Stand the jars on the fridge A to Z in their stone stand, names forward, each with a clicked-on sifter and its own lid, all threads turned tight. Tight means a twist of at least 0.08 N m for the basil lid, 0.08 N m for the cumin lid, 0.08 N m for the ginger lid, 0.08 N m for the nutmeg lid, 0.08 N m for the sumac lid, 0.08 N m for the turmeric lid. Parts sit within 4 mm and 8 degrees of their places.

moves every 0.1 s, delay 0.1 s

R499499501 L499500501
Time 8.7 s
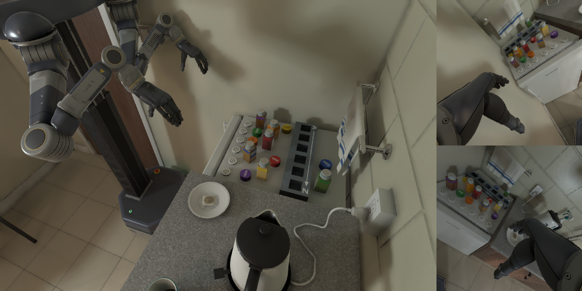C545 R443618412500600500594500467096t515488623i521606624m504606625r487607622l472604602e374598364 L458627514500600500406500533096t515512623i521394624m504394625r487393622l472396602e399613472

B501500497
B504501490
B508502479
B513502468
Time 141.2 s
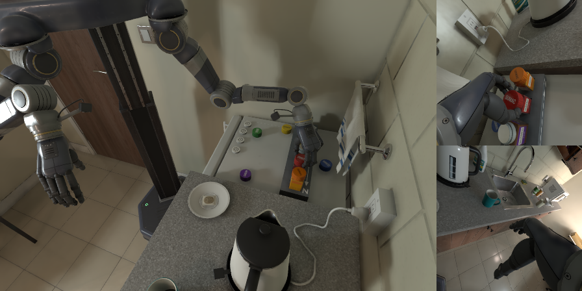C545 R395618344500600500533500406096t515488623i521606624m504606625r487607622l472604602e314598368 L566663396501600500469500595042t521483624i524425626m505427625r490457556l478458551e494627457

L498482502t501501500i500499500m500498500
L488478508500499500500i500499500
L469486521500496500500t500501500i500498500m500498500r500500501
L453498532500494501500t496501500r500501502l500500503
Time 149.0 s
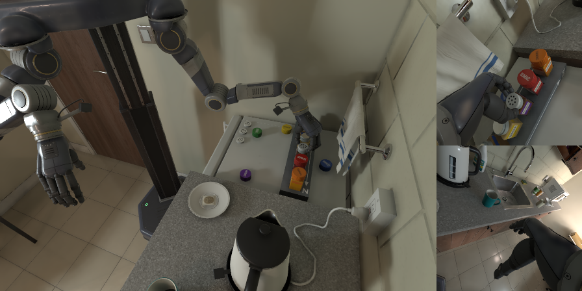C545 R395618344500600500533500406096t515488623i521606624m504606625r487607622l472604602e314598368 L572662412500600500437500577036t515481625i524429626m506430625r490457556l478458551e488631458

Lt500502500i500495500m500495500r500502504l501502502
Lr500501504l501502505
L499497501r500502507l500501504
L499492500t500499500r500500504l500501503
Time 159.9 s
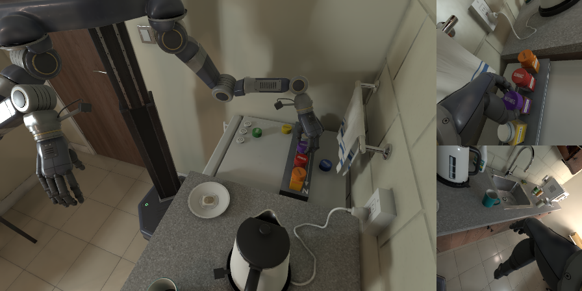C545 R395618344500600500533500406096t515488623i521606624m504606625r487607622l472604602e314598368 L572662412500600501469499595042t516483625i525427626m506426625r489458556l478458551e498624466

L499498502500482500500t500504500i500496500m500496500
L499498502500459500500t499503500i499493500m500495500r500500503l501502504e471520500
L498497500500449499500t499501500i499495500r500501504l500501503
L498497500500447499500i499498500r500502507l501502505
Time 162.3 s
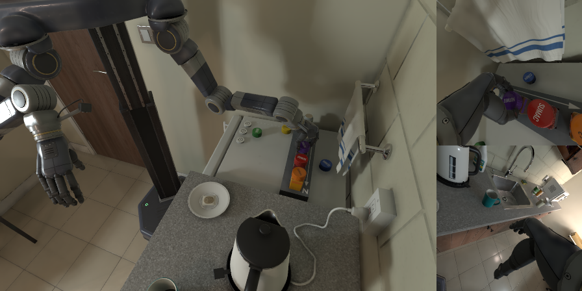C545 R395618344500600500533500406096t515488623i521606624m504606625r487607622l472604602e314598368 L572662412499600500406499467040t516481624i524427625m506426625r490460562l479461556e488630453

L499500501500552499500r500499497l500500498e492503522
L499500501499552500500
L500500502499552500500
L500500502499553500500t500484497i499508499m500508498r500499498l500499499
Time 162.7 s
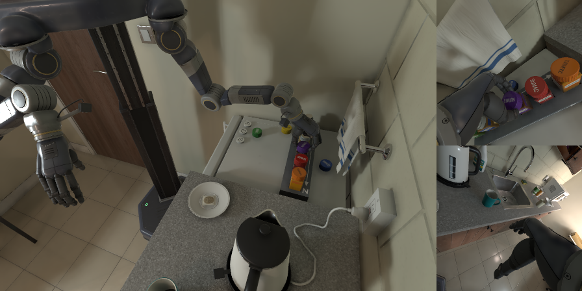C545 R395618344500600500533500406096t515488623i521606624m504606625r487607622l472604602e314598368 L572663412500600501410499543040t516481624i524427625m506426625r490460559l479460553e484632462

L500500502499555501500t500493499i500504499m500503499r500500499
L500500502499555501500t500501500i500499500m500499500r500500501l500500501
L500499502499538500500t500502500i500498500m500498500l500501501
Lt500503500i500497500m500497500
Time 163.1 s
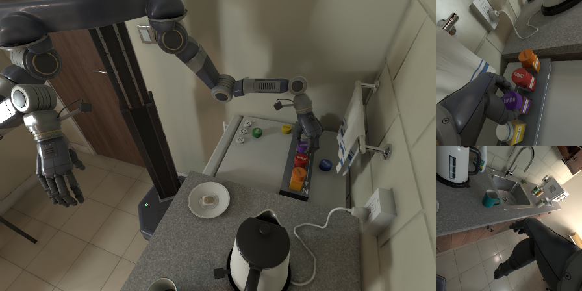C545 R395618344500600500533500406096t515488623i521606624m504606625r487607622l472604602e314598368 L572663412500600501468499595041t516482624i524426625m506425625r490459558l478460553e497624467

L499499500500503500500t499503500i500496500m500496500
Lt500503500
L499498501t500502500i500498500m500498500
L499499501500490500500t500501500i500498500m500499500r500500502l501500502
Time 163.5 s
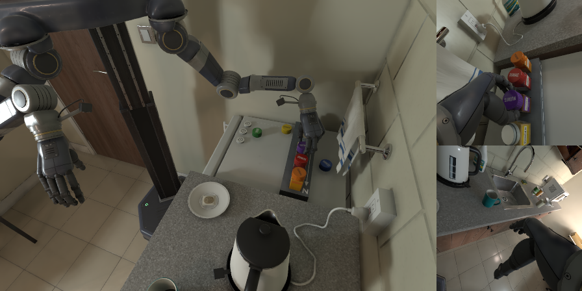C545 R395618344500600500533500406096t515488623i521606624m504606625r487607622l472604602e314598368 L572663412500600500482500598049t516486624i524422625m506421625r490459559l478460553e500622467

L499499501500469500500t499500500m500499500r500502503
L498499501500453500500r500502503
L498498500500447500500r500501503l500500502e468520493
L499498500500447500500i499500500
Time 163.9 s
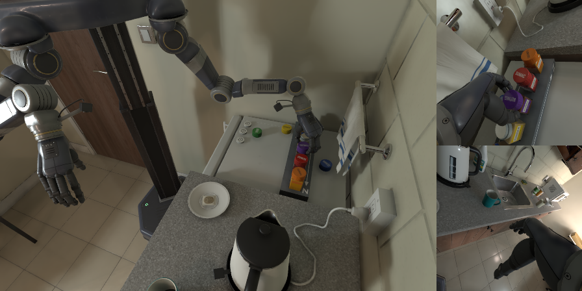C545 R395618344500600500533500406096t515488623i521606624m504606625r487607622l472604602e314598368 L572663412500600501445499583051t515487624i524420625m507420625r490461562l479460555e492628466

L499499500500448499500l500500502
L500500500500448499500r500499501l500500502
L500500500500448500500r500499501
L500499501500447500500r500499501l500500502
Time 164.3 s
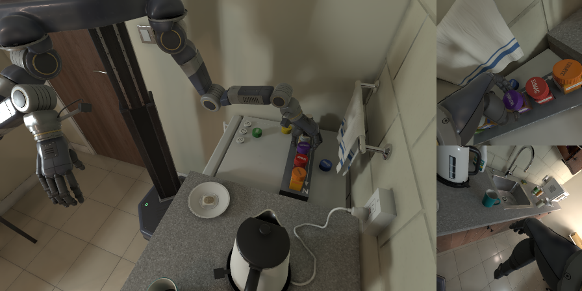C545 R395618344500600500533500406096t515488623i521606624m504606625r487607622l472604602e314598368 L572663412499600500402499520051t515487624i523420625m507420625r490461564l478461558e484633460

L500499501501446500500r500499502e524487475
L500499500501446500500r500500501l501500501
L500499501501446500500
L499499501501447500500t500495500i500505500m500505500
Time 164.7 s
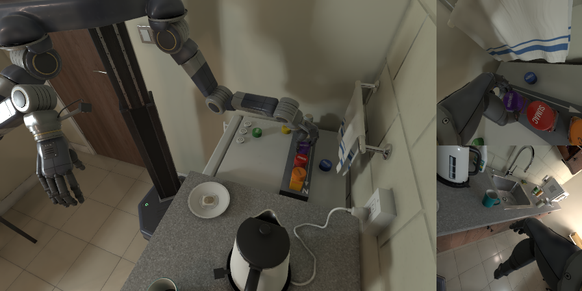C545 R395618344500600500533500406096t515488623i521606624m504606625r487607622l472604602e314598368 L572663412500600499417499444051t515487624i523420625m507420625r490460566l478461560e492628449

L499498500501447500500
L499498500500454500500t501500500i500505500m500505500
L498498500500473500500t500502500i500504500m500505500
L499499501500499500500i500504500m500505500
